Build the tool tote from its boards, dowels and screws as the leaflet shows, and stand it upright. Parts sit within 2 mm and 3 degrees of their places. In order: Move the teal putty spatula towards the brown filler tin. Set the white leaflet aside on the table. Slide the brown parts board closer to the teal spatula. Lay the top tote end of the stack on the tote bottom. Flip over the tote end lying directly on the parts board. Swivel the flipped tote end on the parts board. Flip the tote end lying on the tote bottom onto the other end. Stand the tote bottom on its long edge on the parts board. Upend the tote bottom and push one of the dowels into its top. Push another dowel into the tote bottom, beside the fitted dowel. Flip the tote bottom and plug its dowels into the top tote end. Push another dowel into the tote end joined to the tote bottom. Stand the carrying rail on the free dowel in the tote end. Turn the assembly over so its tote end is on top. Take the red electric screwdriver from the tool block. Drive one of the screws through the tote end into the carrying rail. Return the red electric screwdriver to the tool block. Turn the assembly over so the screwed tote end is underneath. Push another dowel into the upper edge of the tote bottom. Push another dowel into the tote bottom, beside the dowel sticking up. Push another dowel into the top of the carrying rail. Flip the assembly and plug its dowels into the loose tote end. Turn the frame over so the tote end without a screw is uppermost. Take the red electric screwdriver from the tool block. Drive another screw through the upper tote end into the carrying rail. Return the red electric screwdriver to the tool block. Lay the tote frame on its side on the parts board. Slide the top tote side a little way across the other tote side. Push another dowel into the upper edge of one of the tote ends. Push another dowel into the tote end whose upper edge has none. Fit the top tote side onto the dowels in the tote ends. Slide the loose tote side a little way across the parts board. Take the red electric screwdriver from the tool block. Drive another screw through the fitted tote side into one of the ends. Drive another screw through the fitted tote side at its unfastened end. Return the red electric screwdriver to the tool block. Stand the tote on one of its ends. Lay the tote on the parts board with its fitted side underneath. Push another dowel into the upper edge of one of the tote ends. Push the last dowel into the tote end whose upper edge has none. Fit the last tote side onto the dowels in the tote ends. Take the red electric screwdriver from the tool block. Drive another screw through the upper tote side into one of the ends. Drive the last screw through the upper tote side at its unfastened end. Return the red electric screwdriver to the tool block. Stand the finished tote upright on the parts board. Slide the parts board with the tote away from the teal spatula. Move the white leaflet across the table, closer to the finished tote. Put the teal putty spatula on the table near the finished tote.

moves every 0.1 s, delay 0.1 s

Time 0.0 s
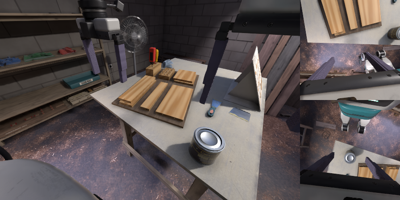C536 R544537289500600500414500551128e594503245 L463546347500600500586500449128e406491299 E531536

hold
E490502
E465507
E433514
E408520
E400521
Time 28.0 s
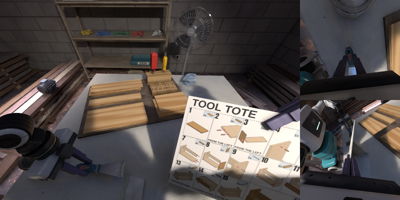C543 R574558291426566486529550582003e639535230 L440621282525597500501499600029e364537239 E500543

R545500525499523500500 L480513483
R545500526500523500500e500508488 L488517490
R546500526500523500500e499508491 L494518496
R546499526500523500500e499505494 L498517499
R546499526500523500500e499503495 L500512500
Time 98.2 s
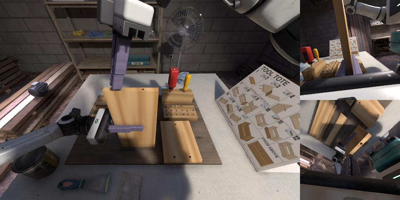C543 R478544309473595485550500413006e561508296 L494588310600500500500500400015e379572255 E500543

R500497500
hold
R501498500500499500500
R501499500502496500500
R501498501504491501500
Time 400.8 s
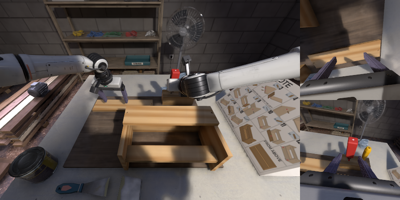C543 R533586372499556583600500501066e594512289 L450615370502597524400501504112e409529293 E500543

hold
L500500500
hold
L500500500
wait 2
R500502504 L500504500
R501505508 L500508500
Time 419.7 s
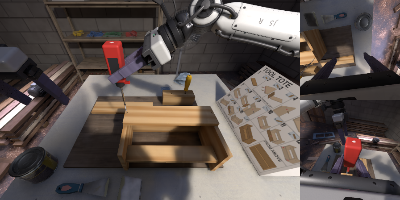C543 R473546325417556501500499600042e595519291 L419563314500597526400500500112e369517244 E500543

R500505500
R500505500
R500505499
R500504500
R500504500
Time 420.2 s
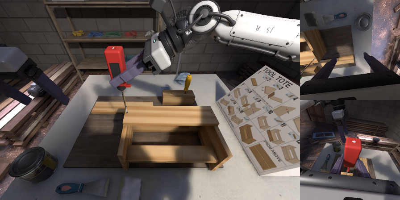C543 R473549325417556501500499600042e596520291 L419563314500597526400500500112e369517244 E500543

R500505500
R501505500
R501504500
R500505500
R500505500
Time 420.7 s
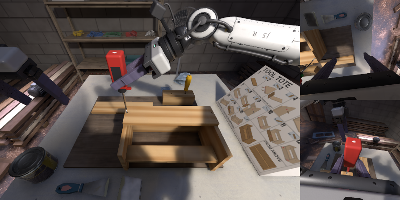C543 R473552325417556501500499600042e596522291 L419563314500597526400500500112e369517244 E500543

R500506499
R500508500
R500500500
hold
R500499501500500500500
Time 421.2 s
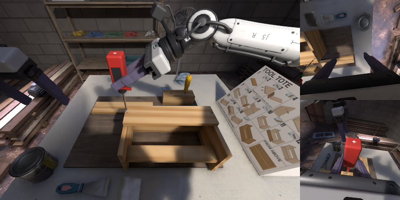C543 R473552325417555500500499600042e596522292 L419563314500597526400500500112e369517244 E500543

hold
R500499500
hold
hold
R500500500
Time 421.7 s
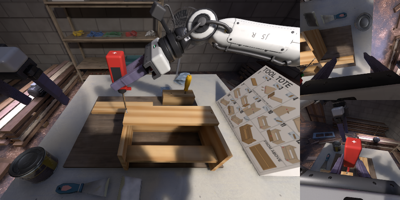C543 R473552325417555500500499600042e596522292 L419563314500597526400500500112e369517244 E500543

R500502500
R501505500
R501508500
R500511500
R500514500
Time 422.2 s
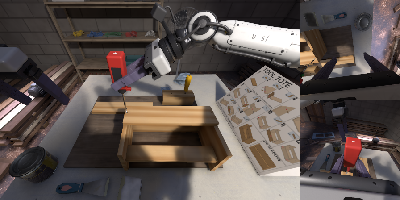C543 R473552325416554501500499600042e596523292 L419563314500597526400500500112e369517245 E500543

R500517500
R500520500
R500522500
R500523500
R499524501
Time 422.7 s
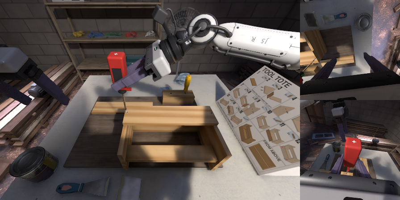C542 R473552326415553501500498600042e597524292 L419563314500596526400500500112e368517245 E500543

hold
R498524501
R498524501
R498524501
R498524501
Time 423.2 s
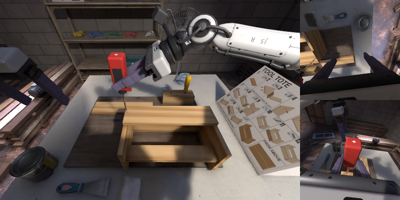C542 R473553326416554501500499600042e596524292 L419563314500596526400500500112e368517245 E500543

hold
R498524501
hold
hold
hold
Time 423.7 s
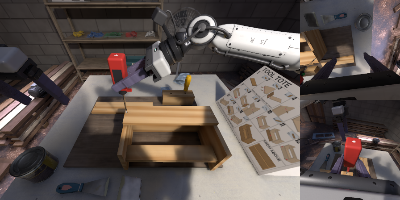C542 R473553326416554501500499600042e596524292 L419563314500596526400500500112e368517245 E500543

R499524501
hold
hold
hold
R498523501
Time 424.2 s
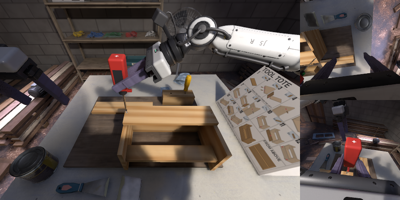C542 R473554325415553500500499600042e597525292 L419563314500596526400500500112e368517245 E500543

R498523501
hold
R498523501
R498523501
R498523501
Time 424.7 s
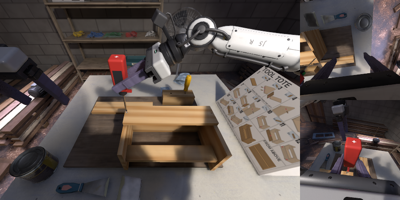C542 R473554325416554501500499600042e597525292 L419563314500596526400500500112e368517245 E500543

R499523502
R499523502
hold
R498523501
R498524501
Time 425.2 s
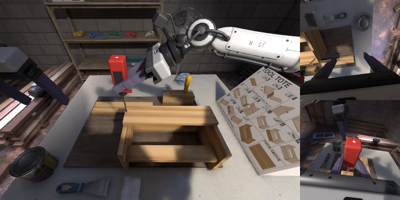C542 R473554325416554500499499600042e597525292 L419563314500596526400500500112e368517245 E500543

hold
hold
hold
hold
R499524501
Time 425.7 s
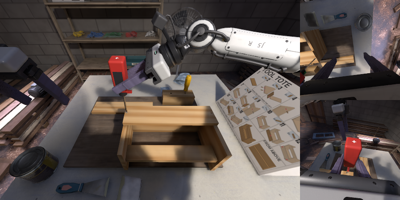C542 R473555325416554500499498600042e597526292 L419563314500596526400500500112e368517245 E500543

hold
hold
hold
R498524502
hold
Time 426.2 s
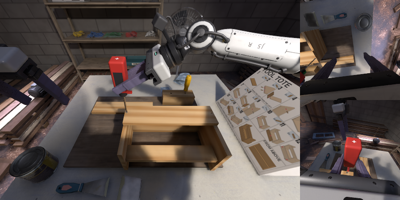C542 R473555325415553500499498600042e597526292 L419563314500596526400500500112e369517245 E500543

hold
hold
R499523501
R499524501
hold
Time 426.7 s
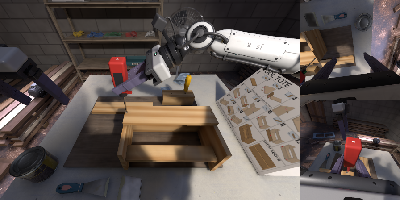C542 R473556325415553500499498600042e597526292 L419563314500596526400500500112e369517245 E500543

hold
R499524502
hold
R499524502
hold
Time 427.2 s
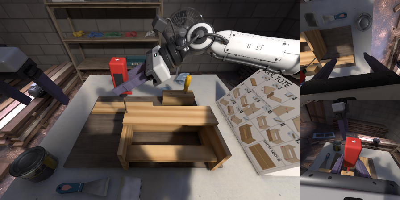C542 R473556325415553500499498600042e597526293 L419563314500596526400500500112e368517245 E500543

R498524501
R499524501
R499525501
R499524502
hold
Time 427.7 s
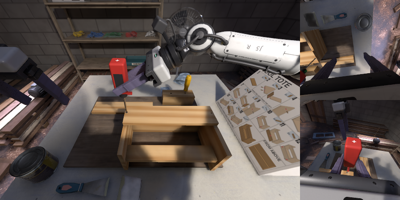C542 R473557325415553500499498600042e597527293 L419563314500596526400500500112e368517245 E500543

R498524502
hold
R499524502
hold
R499524502
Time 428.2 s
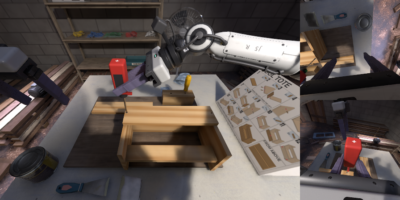C542 R473557325415553500499498600042e597527293 L419563314500596526400500500112e368517245 E500543

hold
hold
hold
R499524502
hold
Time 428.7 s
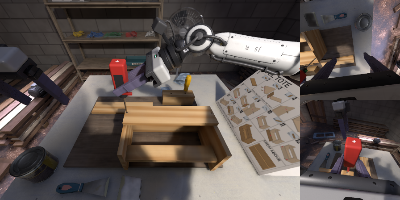C542 R473557325415553499498498600042e597527293 L419563314500596526400500500112e369517245 E500543

hold
hold
R499524502
hold
hold
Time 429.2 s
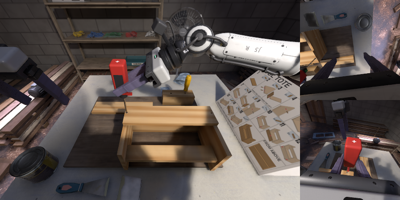C542 R473557325415553500499498600042e597527293 L419563314500596526400500500112e368517245 E500543

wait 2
R499522501
R499518501
R499513501
R500507501
R501500501
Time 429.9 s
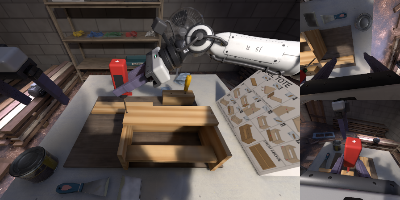C543 R473557325416554500499499600042e597527292 L419563314500597526400500500112e369517245 E500543

R501493500
R502485500
R503481499
R506481502500501500500
R512483505500502500500
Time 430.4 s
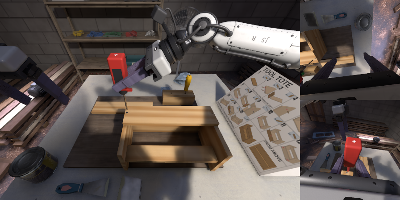C543 R474552325417555501500499600042e597523291 L419562314500597526400500500112e369517244 E500543

R524487511500505500500
R535491515500508500500
R546496520500510501500
R552501523500511501500e532503476
R553507523500511500500
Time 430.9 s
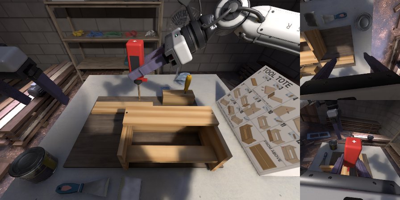C543 R489546332417555511512499599042e607522284 L419563314500597526400500500112e369517244 E500543

R551512522500511500500
R549520521499511500500
R548525521499510500500
R546530520500510499500
R544534519500510499500
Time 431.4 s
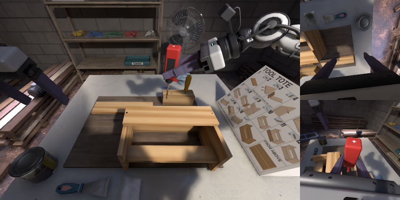C543 R517555344421555527532500595042e622528272 L419563314500597526400500500112e369517244 E500543

R542535518500509500500
R539534517500508500500
R531530513500507500500e507509489
R522526509500505499500e504504493
R512521505
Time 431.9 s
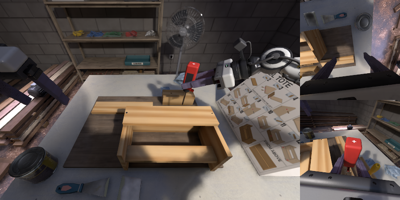C543 R539573354426555539547500588042e628536263 L419563314500597526400500500112e369517244 E500543

R505517502500501500500
R501512500
R500507500
hold
hold
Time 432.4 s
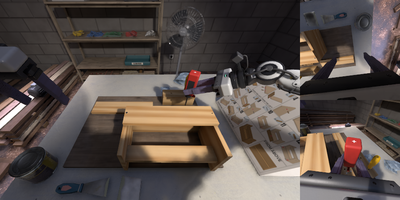C543 R542582355428555541549500587042e628538263 L419563314500597526400500500112e369517244 E500543

hold
hold
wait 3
R500502500
R500505499
R499508499
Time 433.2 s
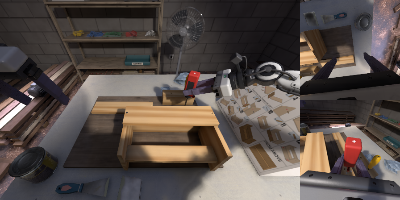C543 R542583355428555541549500587042e628538263 L419563314500597526400500500112e369517244 E500543

R499510499501500500500
R500509500
R500507500
R500505500
R500507500
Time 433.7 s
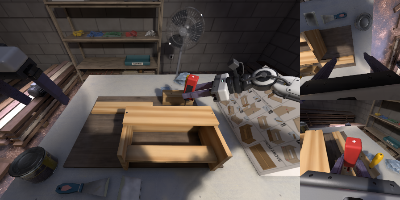C543 R542587355427555542549499587042e628540263 L419563314500597526400500500112e369517244 E500543

hold
hold
R500502500500500500500
R500499499
R500493499
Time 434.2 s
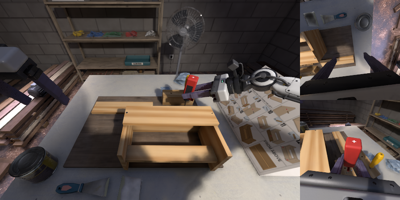C543 R542587355427555541549499587042e628540263 L419563314500597526400500500112e369517244 E500543

R500487500
R500484500
R500484500
R500484500
R500485500
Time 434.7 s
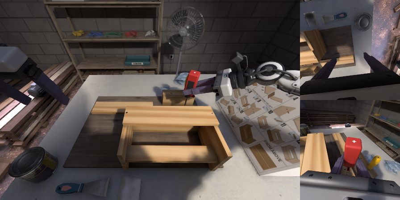C543 R542581355427555541549499587042e629538262 L419563314500597526400500500112e369517244 E500543

R500485500
R500486500
R500489500
R500493500
R500496500
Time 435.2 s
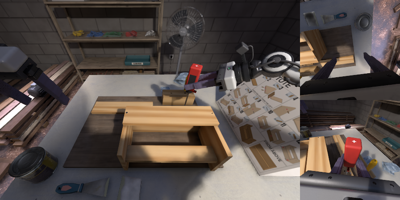C543 R542574355428555541549499587042e629536262 L419563314500597526400500500112e369517244 E500543

hold
hold
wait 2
R505493498500500499500
R512485497499500497500
R520473495498500493500
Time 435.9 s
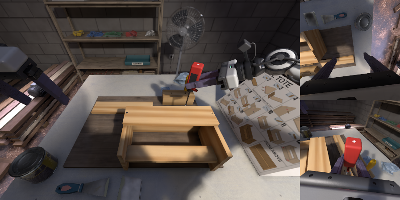C543 R543572354428556541549499587042e629536262 L419563314500597526400500500112e369517244 E500543

R526465493498500491500e502482494
R529461491498500491500e502482493
R527462488498499492500e502484492
R522465484499497495500e502487492
R516469480500496499500
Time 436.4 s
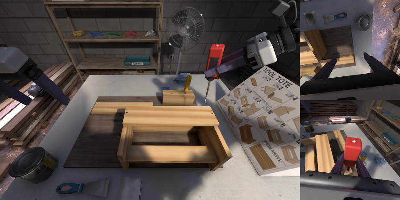C543 R557553350437568538548494588042e630527258 L419563314500597526400500500112e369517244 E500543

R509473474500496502500
R502477469500495505500
R497481467501493508500
R494486466501493510500
R494494471501494509500
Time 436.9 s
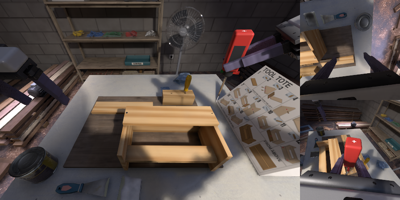C543 R560541334428562533539497592042e634527249 L419563314500597526400500500112e369517244 E500543

R496501479500495506500
R497508489500497504500
R499512496
R500510498
R501506499
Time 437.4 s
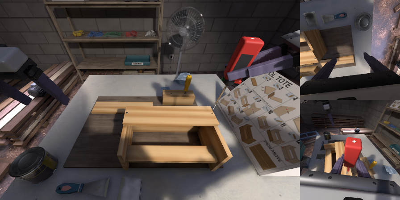C543 R558544326422555529534499594042e637532241 L419563314500597526400500500112e369517244 E500543

hold
hold
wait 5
R500500500
hold
R501502500
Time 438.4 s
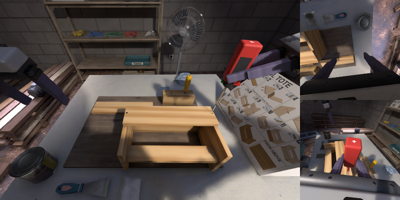C543 R558545326422555529534499594042e637532240 L419563314500597526400500500112e369517244 E500543

R502503500
R502504500
R501504500
R500505500
R500505500
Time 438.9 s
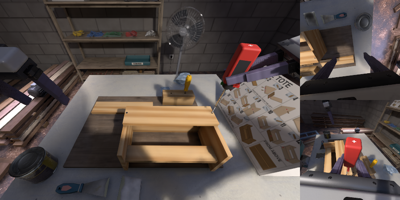C543 R559547326422555529534499594042e637533240 L419563314500597526400500500112e369517244 E500543

R500505500
R500504499
R500504499
R501504500
R501505500
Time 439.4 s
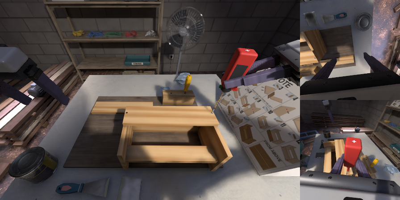C543 R559550326422555529534499594042e637533239 L419563314500597526400500500112e369517244 E500543

R500505500
R500505500
R500505500
R500507500
R500500500
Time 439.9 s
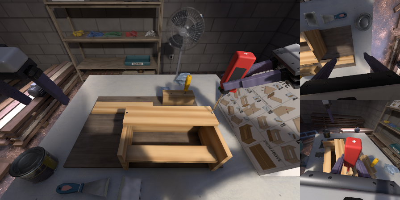C543 R559552326421554529534499594042e637534239 L419563314500597526400500500112e369517244 E500543

hold
hold
hold
hold
hold
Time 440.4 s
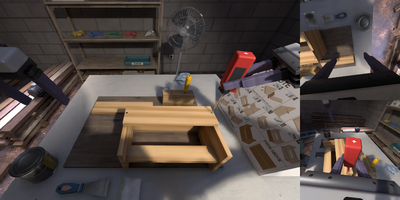C543 R559552326422555529534499594042e637534239 L419563314500597526400500500112e369517244 E500543

hold
R500500500
R500503500
R500506500
R500509500
R500512500
